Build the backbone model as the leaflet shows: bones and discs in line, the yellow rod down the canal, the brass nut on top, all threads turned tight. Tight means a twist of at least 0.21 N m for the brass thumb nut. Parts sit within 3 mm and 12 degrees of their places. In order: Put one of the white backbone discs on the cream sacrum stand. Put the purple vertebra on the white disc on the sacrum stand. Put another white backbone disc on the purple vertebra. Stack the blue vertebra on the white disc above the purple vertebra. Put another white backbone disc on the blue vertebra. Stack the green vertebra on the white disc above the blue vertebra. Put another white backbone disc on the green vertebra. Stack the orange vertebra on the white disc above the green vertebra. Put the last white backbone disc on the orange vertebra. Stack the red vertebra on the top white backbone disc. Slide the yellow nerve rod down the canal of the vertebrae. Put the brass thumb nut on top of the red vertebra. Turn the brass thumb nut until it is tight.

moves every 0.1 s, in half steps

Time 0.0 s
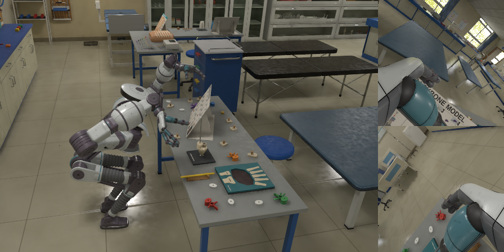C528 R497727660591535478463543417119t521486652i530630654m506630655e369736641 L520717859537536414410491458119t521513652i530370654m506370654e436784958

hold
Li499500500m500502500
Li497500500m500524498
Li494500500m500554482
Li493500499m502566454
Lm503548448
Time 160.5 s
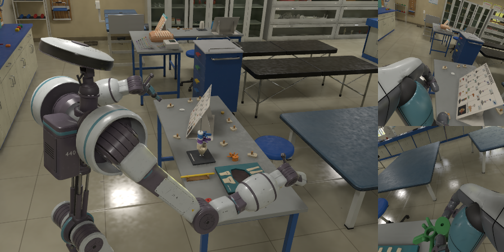C528 R636763609485571569598517504020t524530633i525585635m509555579e519742516 L461705729565571528540500408031t524477635i524406637m509446593e326697678

R432402474495530515500
R422408475496532511500
R411416477498534507500e437540510
R405422479498536501500
R402426482499538498500e431538515
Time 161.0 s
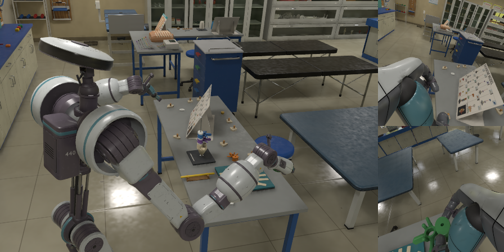C528 R616740603503571570594522474020t524530633i525585635m509555579e505752516 L461704729565571528540500408031t524477635i524406637m509446593e326697677

R399434482498540494500e450530488
R397438486498538491500e459526483
R399442487496538490500e474518473
R396448490498538489500e463518497
R396446493497538487500e446520529
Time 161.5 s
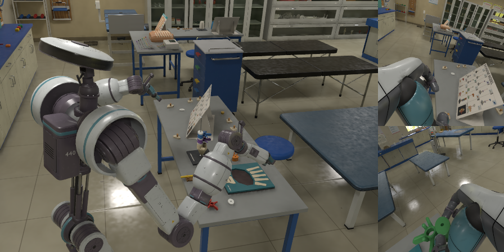C528 R592725598534569564581513443020t524530633i525585635m509555579e494758513 L461704729565571528540500408031t524477635i524406637m509446593e326697678

R388452497497536487500
R387450501495536486500
R389456501494534487500
R398460504495530488500e463504543
R415470505498526491500e473500536
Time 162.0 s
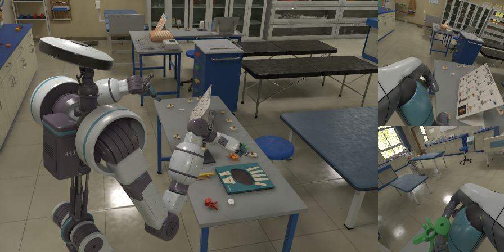C528 R568714597557565550564504423020t524530633i525585635m509555579e480762524 L461705729565571528540500408031t524477635i524406637m509446593e327697677

R436480508498522494500
R460488509496516495500
hold
hold
hold
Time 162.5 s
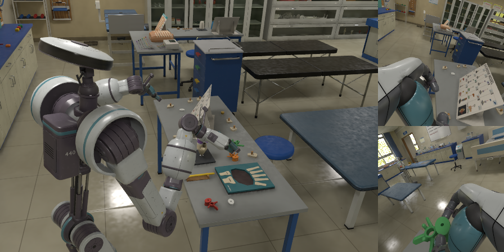C528 R559710598565564542555500416020t524530633i525585635m509555579e477762528 L461705729565571528540500408031t524477635i524406637m509446593e327697677

hold
hold
hold
B501502499
B501504498
B501506497
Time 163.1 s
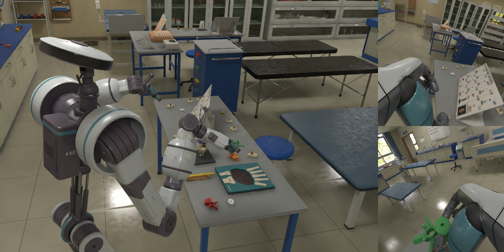C528 R559710598564564542555500416020t524530633i525585635m509555579e477762529 L461704729565571528540500408031t524477635i524406637m509446593e327697678

B502507497
B502509496
B503510495
B503512494
B504513494
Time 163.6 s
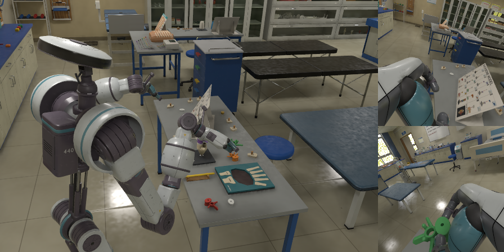C528 R558711600565564541553500415020t524530633i525585635m509555579e474762532 L462705732565571527538500408031t524477635i524406637m509446593e326697684

B504515493
B504516492
B504518492
B505519491
B506521490
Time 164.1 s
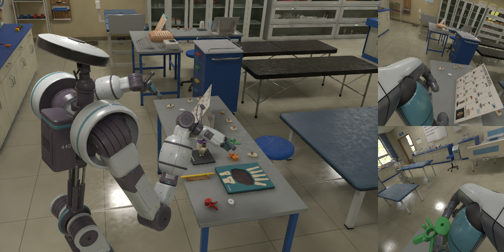C528 R556711603566564540551500414020t524530633i525585635m509555579e470762538 L463705738566571526536500407031t524477635i524406637m509446593e326697693

B506522489
B506524489
B507525488
B507526488
B507527487
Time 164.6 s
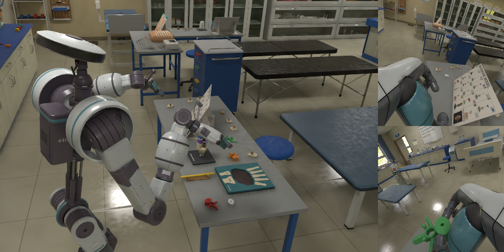C528 R552710608568564537548500412020t524530633i525585635m509555579e464762546 L465704747567571523532500405031t524477635i524406637m509446593e327697707

B508529487
B509530486
B509531485
B509532484
B509534484
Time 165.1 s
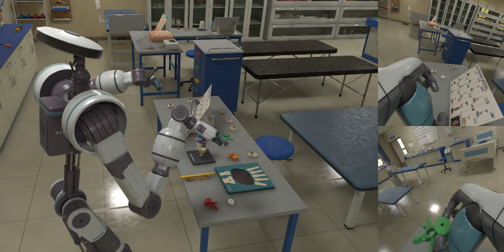C528 R549711614569564534544500410020t524530633i525585635m509555579e457762557 L468705756568571520528500404031t524477635i524406637m509446593e328697725

B509535484
B509536483
B510536482
B510537482
B511538482
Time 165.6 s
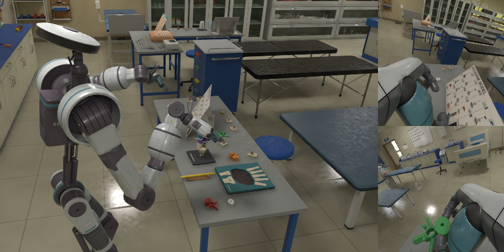C528 R544710622571564529538500407020t524530633i525585635m509555579e450762570 L473705770569571515522500402031t524477635i524406637m509446593e331697745

B511539482
B511540481
B511541481
B511542480
B512542480
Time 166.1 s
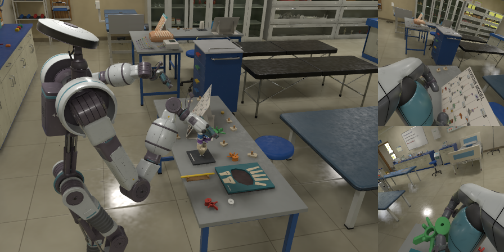C528 R540710632573564524532500405020t524530633i525585635m509555579e442762586 L478705783570571511515500401031t524477635i524406637m509446593e335697768

B512542480
B512543480
B512543479
B512544479
B512544479
